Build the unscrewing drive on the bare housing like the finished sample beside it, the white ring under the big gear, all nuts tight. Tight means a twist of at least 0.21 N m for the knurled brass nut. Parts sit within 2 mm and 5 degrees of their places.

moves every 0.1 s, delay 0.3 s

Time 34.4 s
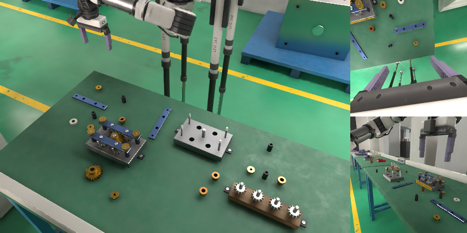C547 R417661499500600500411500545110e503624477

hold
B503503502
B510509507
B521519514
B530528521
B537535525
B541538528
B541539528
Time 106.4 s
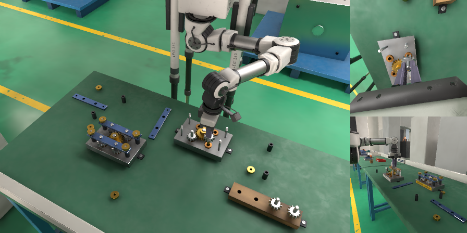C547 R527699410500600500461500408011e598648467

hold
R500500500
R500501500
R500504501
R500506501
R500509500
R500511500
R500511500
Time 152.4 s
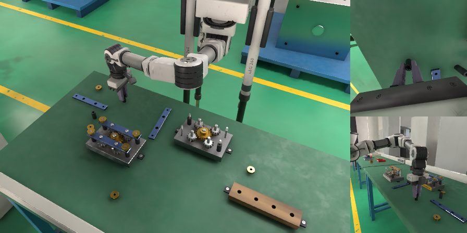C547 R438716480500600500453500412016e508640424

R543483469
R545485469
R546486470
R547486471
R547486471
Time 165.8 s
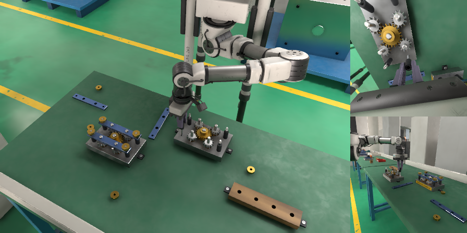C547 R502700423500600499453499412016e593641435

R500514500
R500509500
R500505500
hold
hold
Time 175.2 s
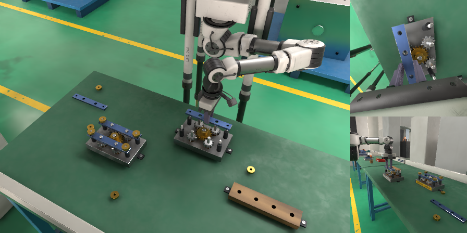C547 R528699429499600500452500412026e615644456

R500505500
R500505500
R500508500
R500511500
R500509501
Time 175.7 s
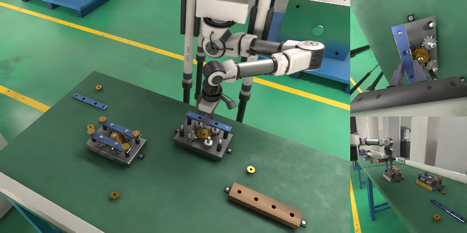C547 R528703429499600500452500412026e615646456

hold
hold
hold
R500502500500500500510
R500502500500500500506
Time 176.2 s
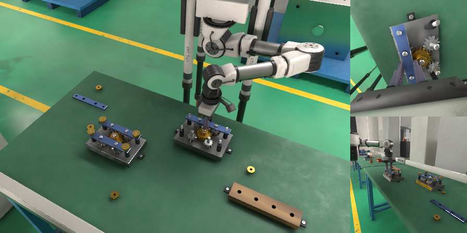C547 R528706429499600500452500412026e615647456

hold
hold
R499499499
R499490499
R497480500500500500511
R489476504
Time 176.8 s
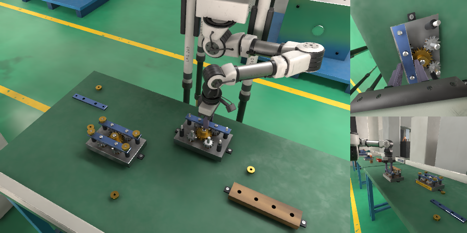C547 R528706429500600500452499412031e615647456

R479478507
R471485510
R466490511
R464495513
R462498513
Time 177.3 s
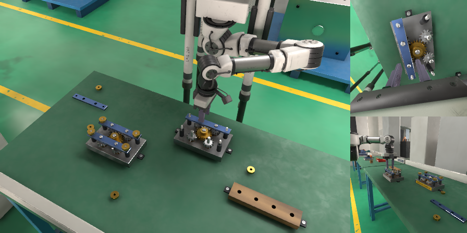C547 R522697431499600500452499412042e612642453

R458502514500500500500
R454504516
R450507518
R447508519
R445510520
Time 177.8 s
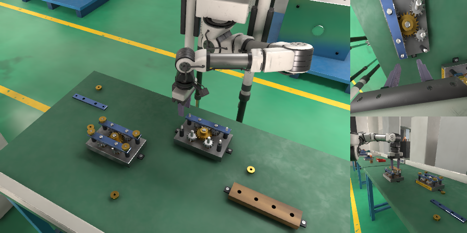C547 R503695438500600500452500412043e596636439

R445510520
R445510520
R445509520e434511483
R445509521e435521485
R445510521e434519492
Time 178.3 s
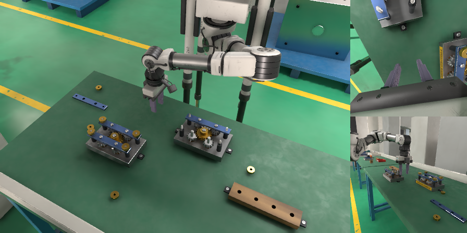C547 R476700448500600500452500412043e566631424

R446510521e436510500
R446509521e438505506
R446509521e441507509
R445510521
R446510522
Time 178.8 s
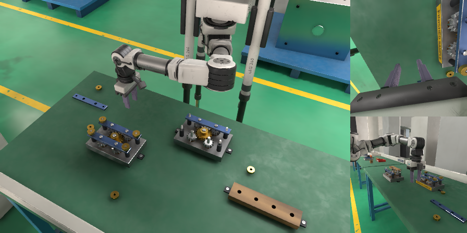C547 R448705459500600500452500412043e532637419

R446509522
R446509522
R446510521
R451510520
R458510517
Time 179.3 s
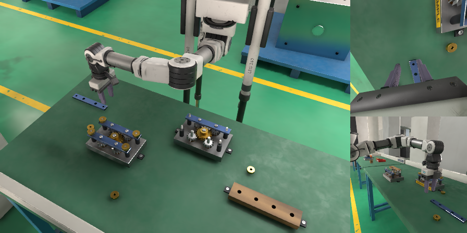C547 R421710471500600500453500412043e503641426

R471509512
R482508506
R492505502
R497502500
hold
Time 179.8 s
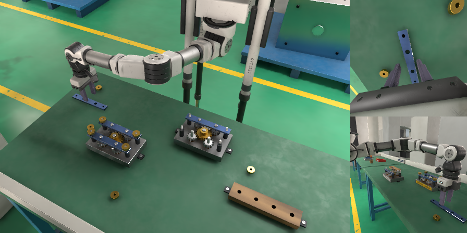C547 R400715480500600500452500412043e482647439

hold
R501511499
R501520499
R501520499
R500511500
hold
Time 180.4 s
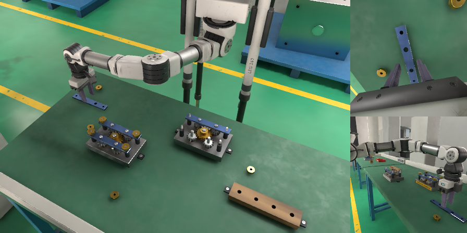C547 R399716480500600500452500412043e480648440

R500501500
R500500500500500500475
hold
hold
hold
hold
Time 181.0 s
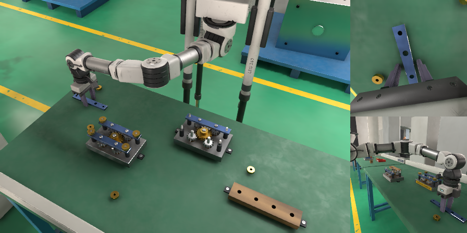C547 R399723480500600500452500412043e480651440

hold
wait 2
R501490499
R504480497
R516473491
R530474484
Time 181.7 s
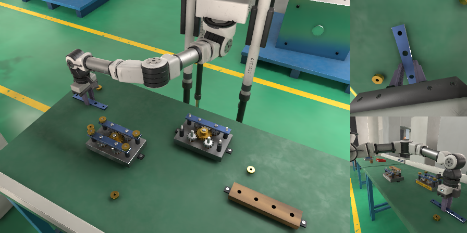C547 R399723480500600500452500412026e480651440

R542478478
R548483475
R551486474
R551487473
R551487473
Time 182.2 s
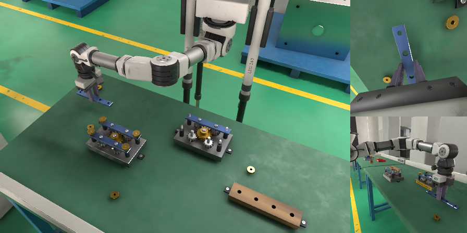C547 R409712474499600500452499412026e490644433

R551487473
R550487474
R550487473
R550487473
R551487473
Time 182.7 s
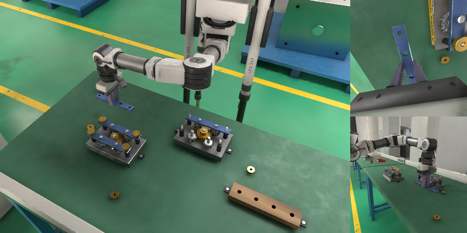C547 R435705460499600500452499412026e517638422

R550487474
R550487474
R550487473
R550488473e558505512
R551491473
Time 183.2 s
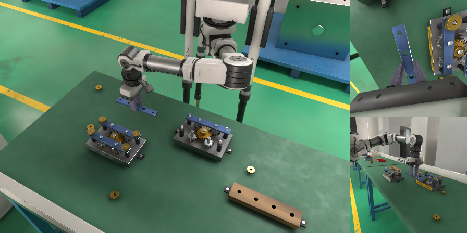C547 R458700448499600500452499412026e547635419

R551494473
R551496473
R551497473
R551498473
R550499473
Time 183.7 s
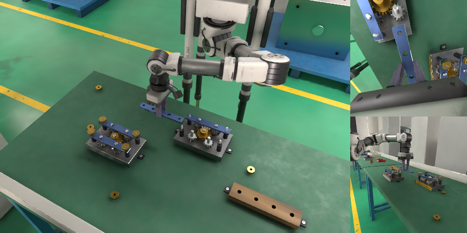C547 R486694433499600500452499412026e577637426

R547501475500500500500
R542503478
R530506484
R518509490
R508510496
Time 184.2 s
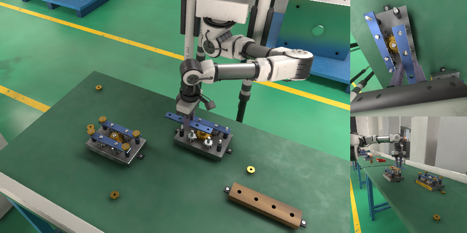C547 R511694419499600500452499412026e600643439

R503508499
R500504500
hold
hold
hold
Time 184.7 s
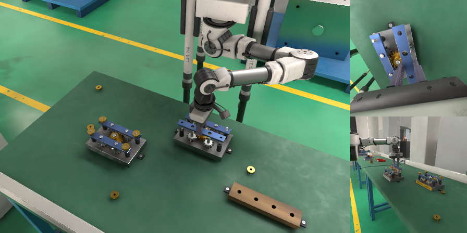C547 R520698414499600500452499412026e606646444

R500500501
R500502501
R500504500
R500506500
R500506500
R500505500
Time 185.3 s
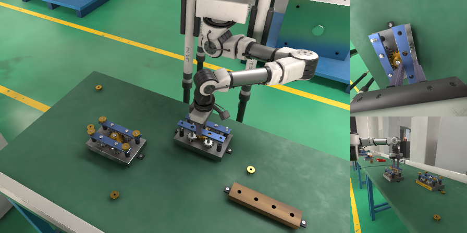C547 R520699414499600500452499412026e606647444

R500504500
R500505500
R500509500
R500512500
R500508501
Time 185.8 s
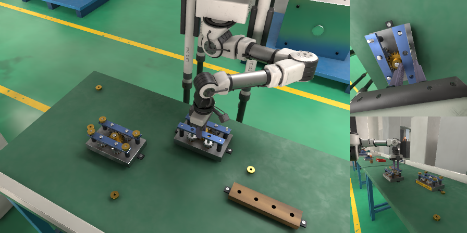C547 R520702414499600500452499412026e606648444

hold
hold
R500502500
R500500501
hold
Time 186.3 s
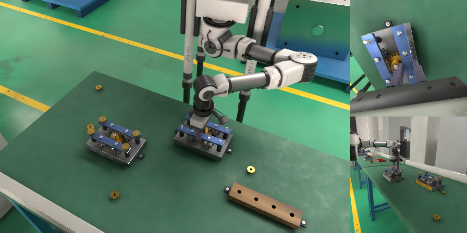C547 R520705414500600499452499412026e606649444

hold
R500499501
R500500501
hold
R500501500
R500502500500500499500
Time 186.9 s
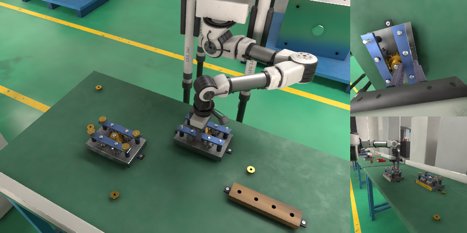C547 R520705414499600500453499412026e606650444

hold
R500502500
hold
hold
hold
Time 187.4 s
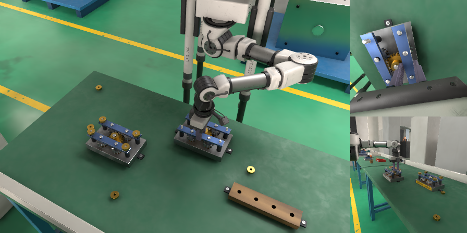C547 R520706414499600500453500412026e606650444

R500494500
R500488500
R500483500
R500483500
R500489500
hold
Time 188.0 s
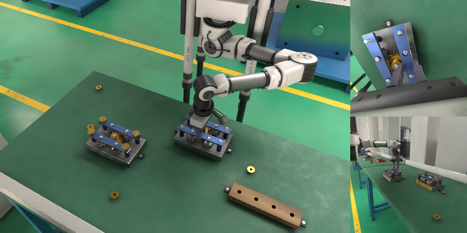C547 R520705414500600500453500412026e606649444

hold
R500500499500500501500
R500500499501500502500
R500502499501500502500
R500503500
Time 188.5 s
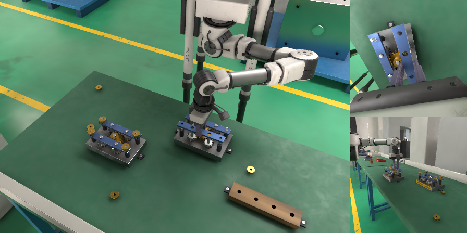C547 R520700414500600500452500412026e606647444

R500504500
R500504500
R500505500
R500506500
R500509500
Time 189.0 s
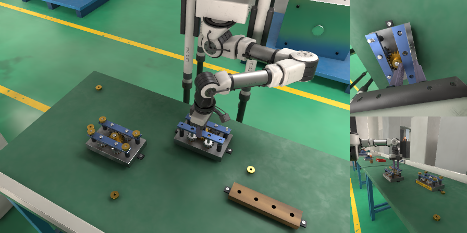C547 R520701414498600501453500412026e606648445

R500511500
R499508500
hold
hold
R500504500
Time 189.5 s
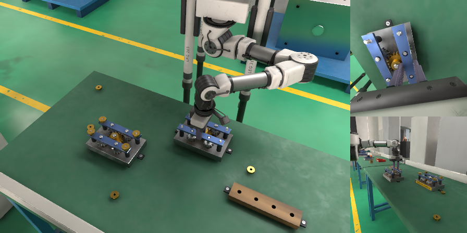C547 R520704414498600501453499412026e607650444

R500501501
R500500501
hold
R500499501
R500499501
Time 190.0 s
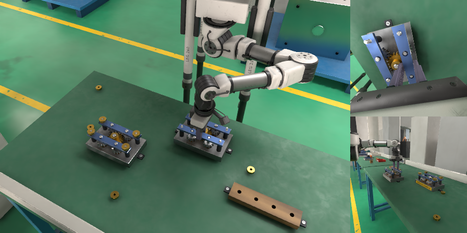C547 R520704414498600501453500412026e607650444

R500500500
R500501500
R500503500
R500504500
R500503500
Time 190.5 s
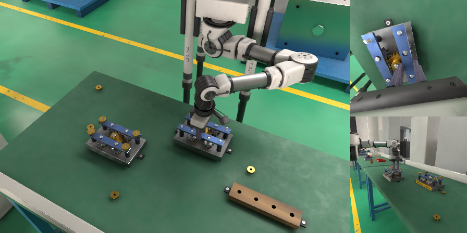C547 R520705414498600501453500412026e607650445

R500501500
hold
hold
R500501500500500500510
R500501500500500500506
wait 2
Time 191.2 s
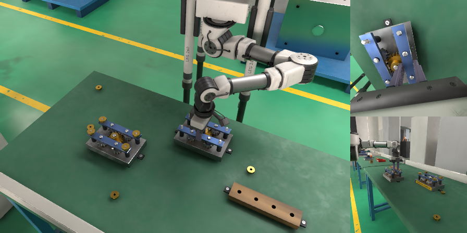C547 R520706414498600501452500412026e607651444

hold
hold
R500496500
R500486500
R505478497499497500512
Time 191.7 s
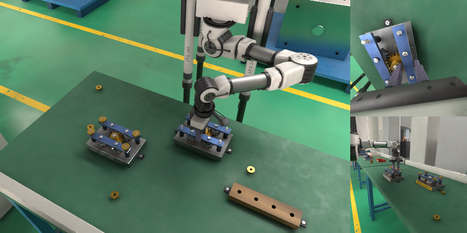C547 R520706414498600501452500412032e607651444

R512476492499494500500
R520482487500490500500
R525488484500487500500
R529493482500484500500
R533495480500483500500
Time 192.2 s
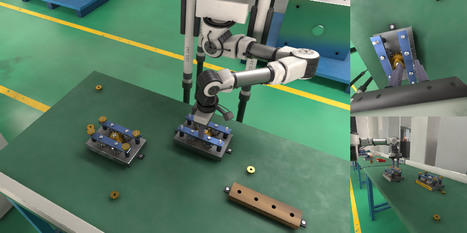C547 R523698412498600500457499410032e608647446

R534499479500483499500
R532503480500483499500
R532510480500483499500
R534519479500482499500
R536525478500482499500
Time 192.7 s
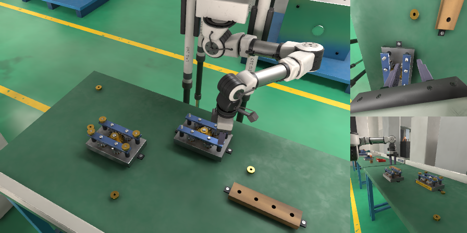C547 R538695402498600500484500401044e613645454

R537529477499481500500
R535529478499482500500
R531528481500484499500e504516503
R523524486500488499500
R514518491500492499500
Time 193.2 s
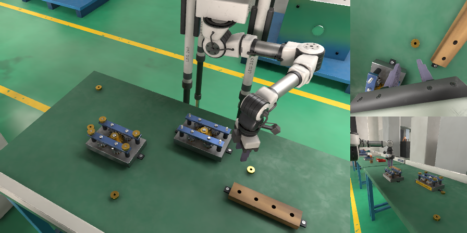C547 R556706391499600499516500401044e617650458

R507511496
hold
R500501500
hold
hold
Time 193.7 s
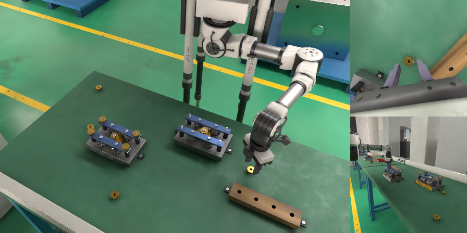C547 R564716386500600500531500405044e618655459

R500508500
R500516500
R500517500
R500510500
R500504500
hold
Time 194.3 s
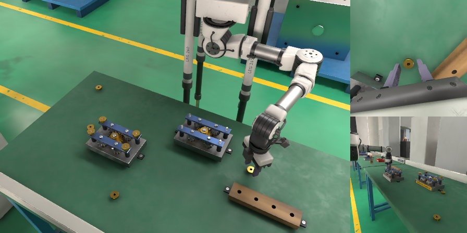C547 R564719386500600500531500405044e619657459

hold
R500500500500499500475
hold
hold
hold
hold
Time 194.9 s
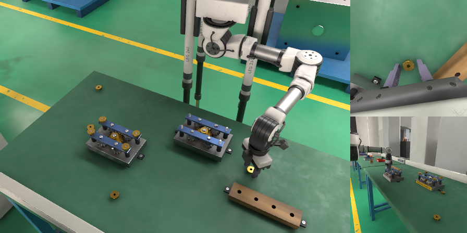C547 R564721386500600500532500405044e619658459

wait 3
R500490501500497500500
R498479504500492500500
R493469512500486500500
R487467522500483500500
R482468530500481500500
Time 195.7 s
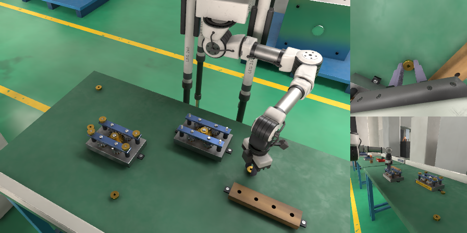C547 R564721386500600500532500405027e619658459

R480471534500481501500
R479473536500481501500
R480474535501481500500
R481476533501482500500
R482480531501484500500
